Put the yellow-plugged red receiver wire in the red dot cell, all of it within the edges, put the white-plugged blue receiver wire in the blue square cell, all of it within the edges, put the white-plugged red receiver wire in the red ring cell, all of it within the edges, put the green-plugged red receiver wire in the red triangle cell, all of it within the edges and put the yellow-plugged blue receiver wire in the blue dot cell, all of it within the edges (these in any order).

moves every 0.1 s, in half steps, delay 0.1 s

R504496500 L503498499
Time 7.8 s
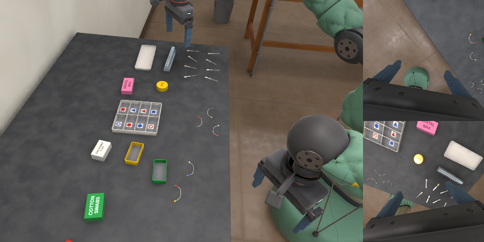C547 R506633474500600500446500584110e592573568 L561639318500600500446500584110e672599258

R506498496500498500500
R508502493500496500460
R517514477500488500460
R530528459500478500460 L504496500
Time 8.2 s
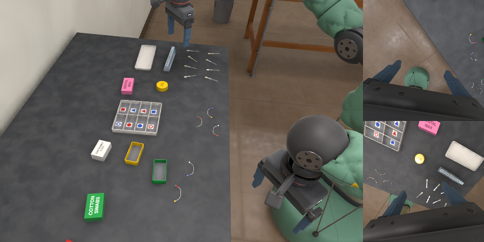C547 R507635472500600500443500582070e592573567 L561639318500600500446500584110e672599258

R540542441500468500460
R546548429499462502466
R550554424500460500500
R551554422500460500500
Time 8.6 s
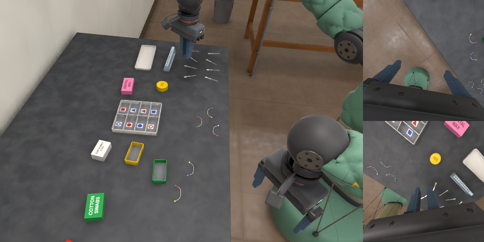C547 R516646458500600500423500564016e587571562 L561639318500600500446500584110e672599258

R551556422500458500500
R554556421500458500500
R551554422498458499500
R551554422497458501500
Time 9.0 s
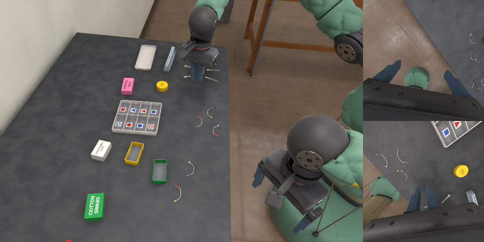C547 R526658441500600501407500537016e579568551 L561639318500600500446500584110e672599258

R548552428497462501500
R542546436498466499500
R532532453500474500500
R519516473500484500500
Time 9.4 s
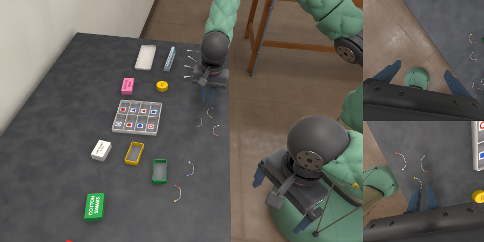C547 R535669428500600501401500513016e572566539 L561639318500600500446500584110e672599258

R509504489
hold
R504496500 L502496501
hold
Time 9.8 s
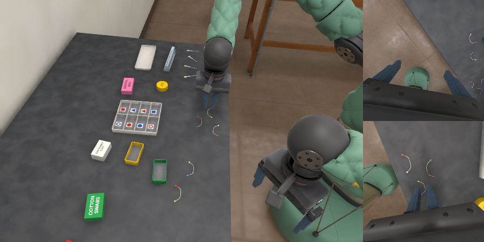C547 R536670426500600500401500511016e571566538 L561639318500600500446500584110e672599258

R503496499
hold
R503496499 L503498499
R504494500
R504492500
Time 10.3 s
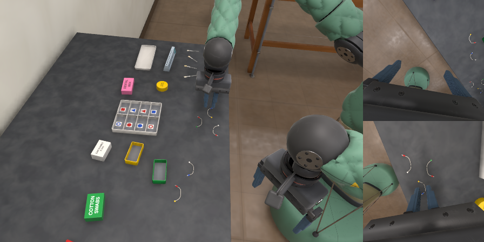C547 R536670426500600500401500511016e571565538 L561639318500600500446500584110e672599258

hold
hold
hold
R504508506
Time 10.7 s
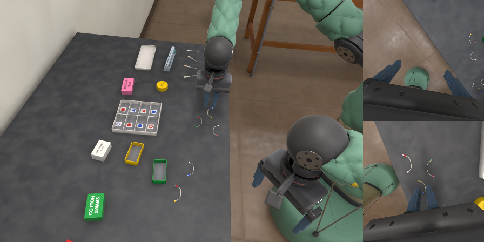C547 R536669426500600500401500511016e572565538 L561639318500600500446500584110e672599258

R504522511
R504534515
R503542517
R502540514500502500500
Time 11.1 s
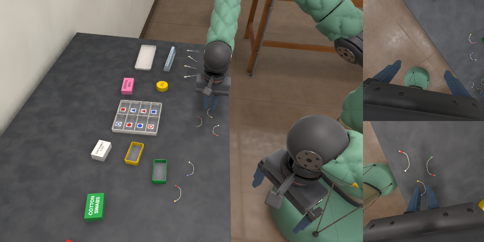C547 R536677429500600500401500511016e571568539 L561639318500600500446500584110e672599258

R503532508
R504520502
R504512502499500502484
hold
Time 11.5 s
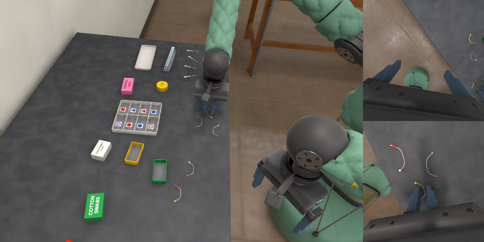C547 R536683430500600500401500511016e569570539 L561639318500600500446500584110e672599258

hold
R503498499
hold
hold
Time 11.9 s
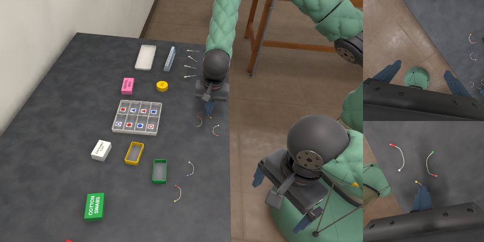C547 R536683430500600500401500511000e569570539 L561639318500600500446500584110e672599258

hold
R503490499
R503478499
R502460501
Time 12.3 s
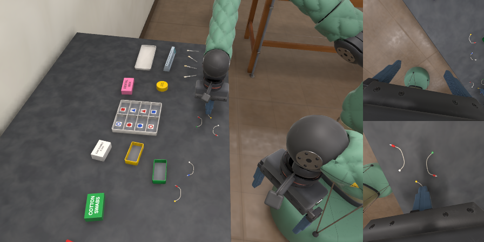C547 R536681430500600500401500512000e570570539 L561639318500600500446500584110e672599258

R498446499 L504496500
R484444493
R463452485
R434468476500498500500
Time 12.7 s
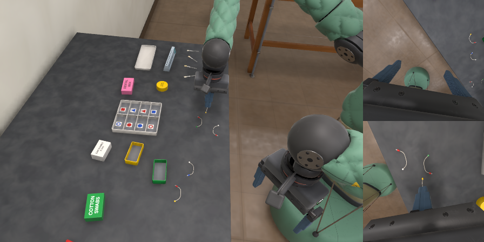C547 R532670428500600500401500511000e572567539 L561639318500600500446500584110e672599258

R415488470
R401494466500498500500
R398496464500498500500
R398496464499496502500
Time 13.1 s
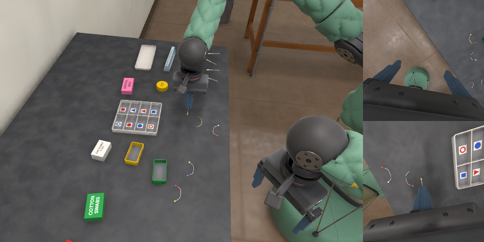C547 R511669422501600500400501510000e565567527 L561640318500600500446500584110e672599258

R399496465
R398496464499498502500
R399500465
R411508468501498503500
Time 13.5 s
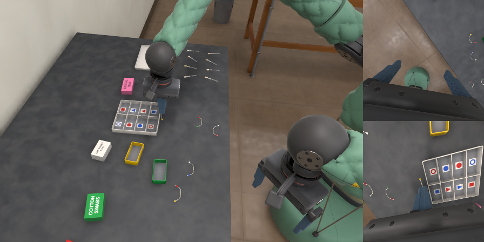C547 R489669414501600500400501508000e558570512 L561639318500600500446500584110e672599258

R424512474501498503500
R451508482499498502500
R475502493
R493496497
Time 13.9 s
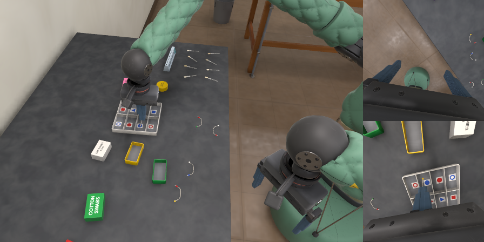C547 R477672410501600500400501507000e553573504 L561639318500600500446500584110e672599258

R501496498
hold
hold
hold
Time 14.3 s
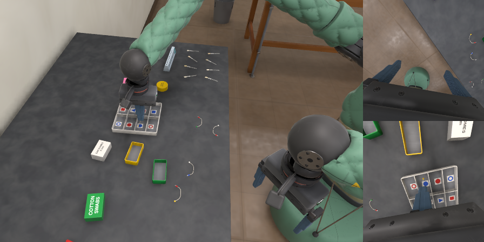C547 R477672410500600500400500507000e553574503 L561639317500600500446500584110e672599258

R509510500
R513522500
R512528499
R505522498
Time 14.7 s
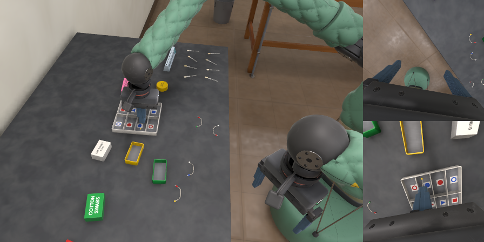C547 R478677410500600500400500507000e553575503 L561639318500600500446500584110e672599258

R498514499
R493506501
R490502502
R490502502
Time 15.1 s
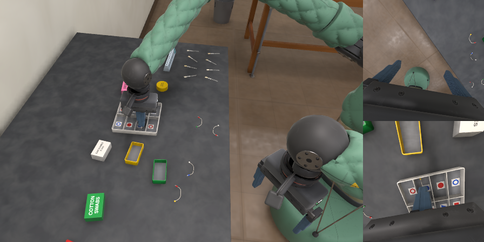C547 R476679410500600500400500507000e552576502 L561639318500600500446500584110e672599258

R496504500
R503504499
R509500500
R511498501500500500512
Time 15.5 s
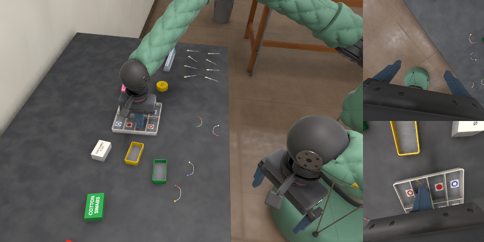C547 R476681410500600500400500507000e551577502 L561639318500600500446500584110e672599258

hold
hold
hold
hold
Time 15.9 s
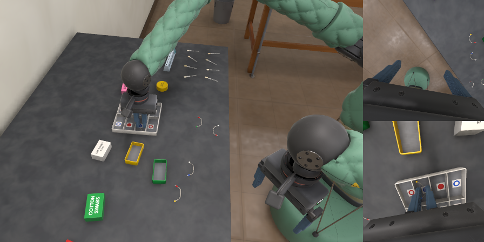C547 R477681410500600500400500507012e551577502 L561639318500600500446500584110e672599258

R504496500
hold
hold
hold
R503488499
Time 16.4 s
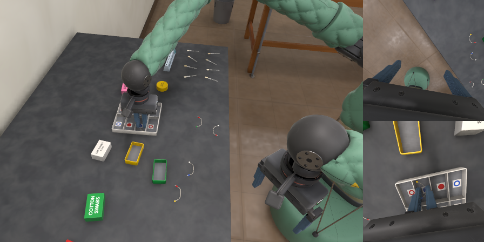C547 R477681410500600500400500507012e551577502 L561639318500600500446500584110e672599258

R503478499
R505462498
R510454493500500500504
R523450478
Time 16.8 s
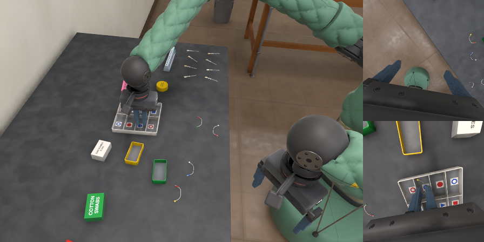C547 R477675409500600500400500507012e553575503 L561639318500600500446500584110e672599258

R541456459502502501500
R558470441
R569486426500502500500
R574494424500502500500
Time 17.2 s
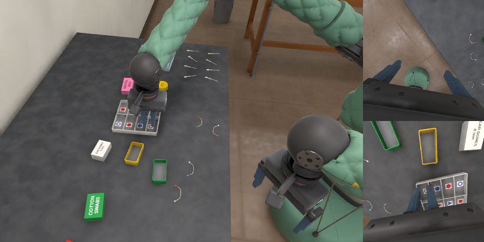C547 R488669397500600500400500508016e554569498 L561639317500600500446500584110e672599258

R578496421500504500500
R575496422
R579498419500502500500e485518445
R577498423500502500500e482524448
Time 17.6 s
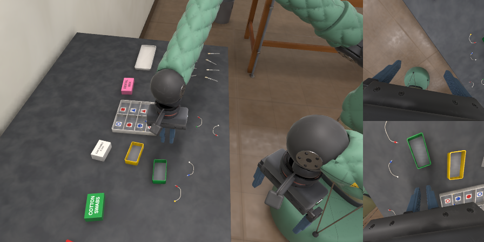C547 R504669380500600501401500510016e554566488 L561639318500600500446500584110e672599258

R573500426498504499500e488514440
R567498430e486520443
R558502441e481538456
R539500463e480540471
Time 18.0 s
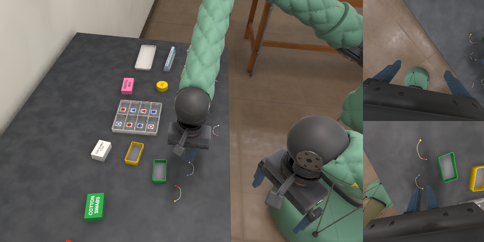C547 R518670365500600500401500512016e552568480 L561639317500600500446500584110e672599258

R521500483500502500500e485532480
hold
R505498498
R503496499
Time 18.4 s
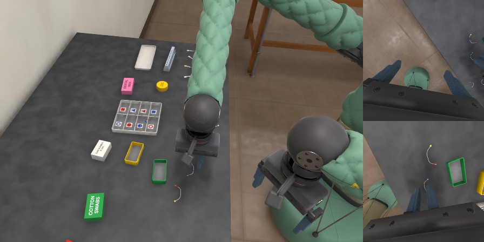C547 R521670363500600500401500513016e551571479 L561639318500600500446500584110e672599258

hold
R502498501
R502508505
R504520511
R504532515
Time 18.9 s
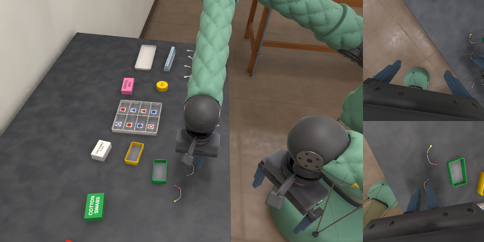C547 R521672364500600500401500513016e551572479 L561639317500600500446500584110e672599258

R503538517
R503536512
R505530509
R505522504
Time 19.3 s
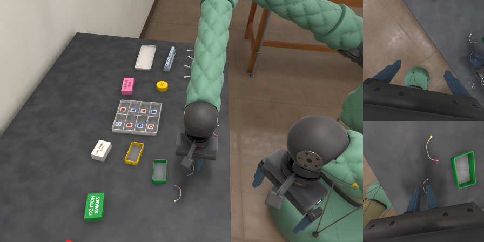C547 R521680366500600500401500513016e550575480 L561639318500600500446500584110e672599258

R502514501500500500484
hold
R503500499
hold
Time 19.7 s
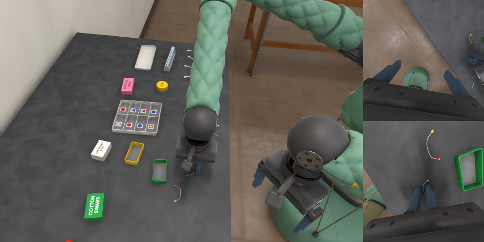C547 R521683367500600500401500513000e549575480 L561639318500600500446500584110e672599258

hold
hold
R503490499
R503480499
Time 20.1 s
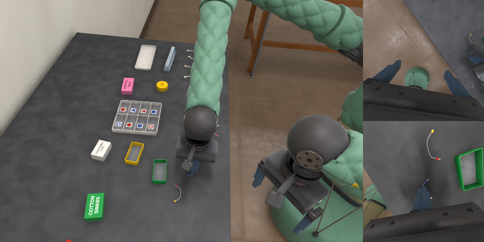C547 R521683367500600500401500513000e549575480 L561639318500600500446500584110e672599258

R502460501
R500446504
R493442521500498500500
R479448541
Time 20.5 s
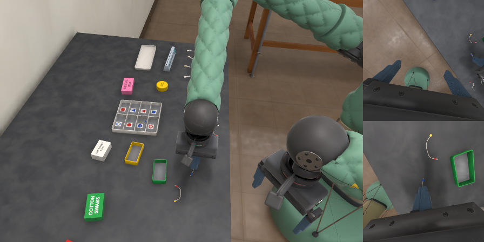C547 R521674367500600500401500512000e551571484 L561639317500600500446500584110e672599258

R462468568500498500500
R450486590
R445496602500498500500e497532573
R442496608e499534574
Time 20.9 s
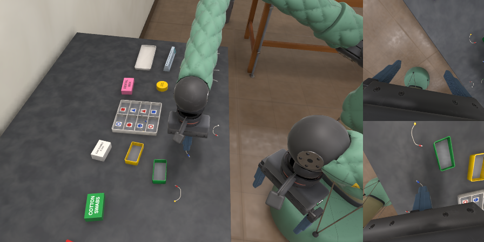C547 R512669383500600500401500511000e553573500 L561639318500600500446500584110e672599258

R444496609502496501500e502532569
R443496606
R445498602500498500500
R444500604500498500500
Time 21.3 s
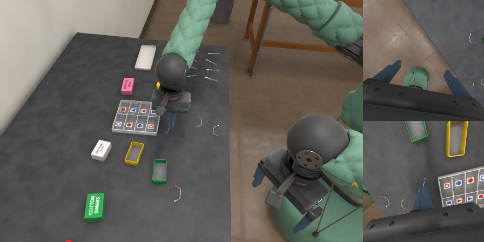C547 R499669406500600500400500509000e555578518 L561639318500600500446500584110e672599258

R449506598502496501500
R457510579
R475508550
R488504525
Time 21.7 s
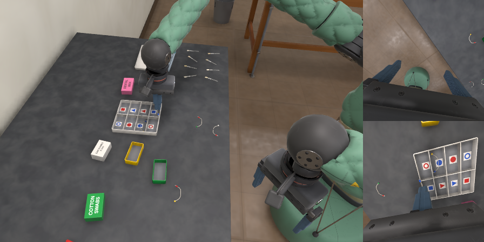C547 R488671425500600500400500507000e558583528 L561639318500600500446500584110e672599258

R496498509
R501496503
hold
hold
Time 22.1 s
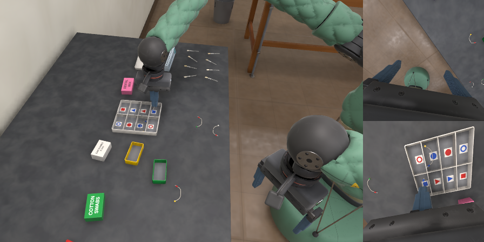C547 R487672427500600500400500507000e558583529 L561639318500600500446500584110e672599258

hold
R498510499e489502475
R496524500e489494466
R496526500e488496468
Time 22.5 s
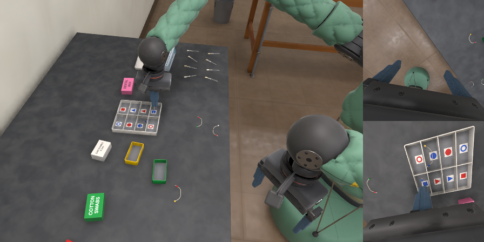C547 R487674428500600500400500507000e558582527 L561639318500600500446500584110e672599258

R500520500e487504475
R508514501
R513508500
R516504499
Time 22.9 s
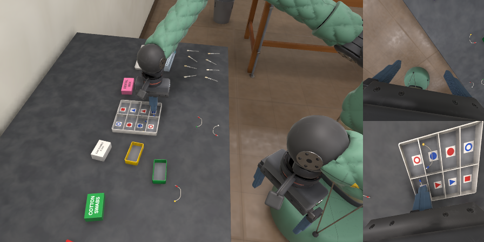C547 R487679428500600501400500507000e557582526 L561639318500600500446500584110e672599258

R516504499
R511502501
R504502500
R497502501
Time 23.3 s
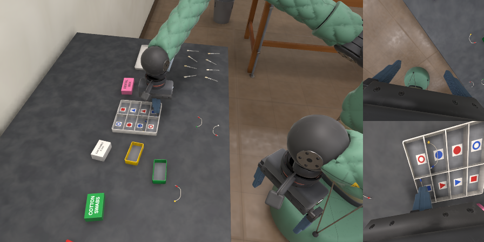C547 R489680427500600500400500507000e557582526 L561639318500600500446500584110e672599258

R494500499500500500512
R496498500
hold
hold
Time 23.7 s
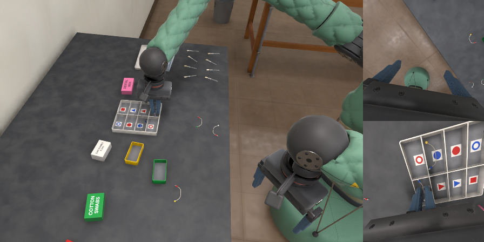C547 R487681427500600500400500507012e557583526 L561639318500600500446500584110e672599258

hold
hold
R503488499
R503478499
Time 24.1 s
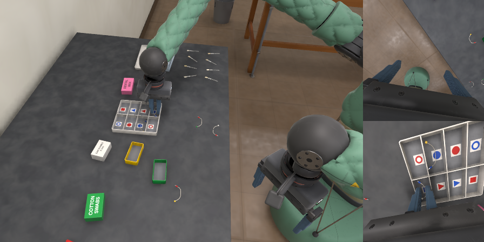C547 R488681427500600500400500507012e557583526 L561639318500600500446500584110e672599258

R505464498
R512454497500500500504
R534450489
R559456481500502500500
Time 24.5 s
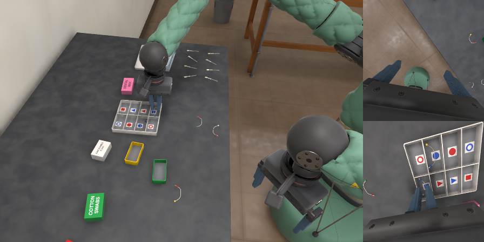C547 R489674427500600500400500507016e559579528 L561639318500600500446500584110e672599258

R586472471500504500500
R603486466500506500500
R610496462500506500500
R610498462500506500500
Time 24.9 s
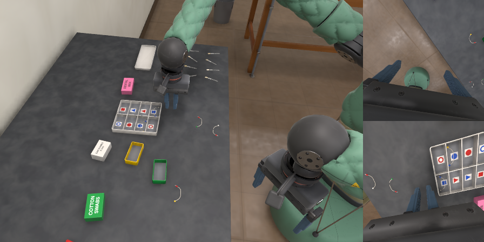C547 R507669420499600500401499510016e562574529 L561639318500600500446500584110e672599258

R602500465500506500500e496488480
R585502473501504498500
R557502482
R531500490498502499500
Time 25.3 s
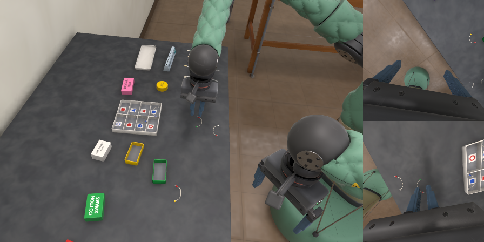C547 R527670414499600501401499514016e563571528 L561639318500600500446500584110e672599258

R513498495
hold
hold
hold
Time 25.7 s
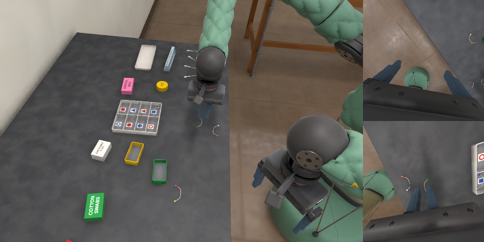C547 R529670413500600500401500515016e563571528 L561639318500600500446500584110e672599258

hold
R505508504
R504520511
R504532515
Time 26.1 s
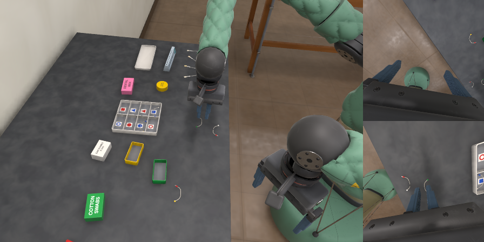C547 R529672413500600500401500514016e563572528 L561639318500600500446500584110e672599258

R506538516
R505538513
R503530508
R501520503
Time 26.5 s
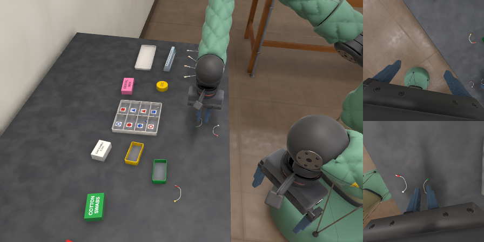C547 R530680416500600500401500514016e562575529 L561639318500600500446500584110e672599258

R503512499502498501484
R503504499
R503498499500500500500
R502498501
